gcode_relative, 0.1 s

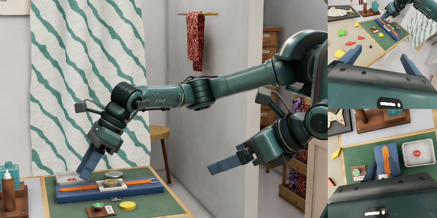R 668 -179 64, 54 4 -84, 8 -100 0, 33. L 413 112 161, 55 -69 -48, -75 -65 8, 110. Base. Camera 770 961 433, -25 -95 -19, -97 26 -1

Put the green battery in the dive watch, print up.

T1 G91 G1 X-4.3 Y23.0 Z0.0 A0.2 B0.5 C2.2 S33.3
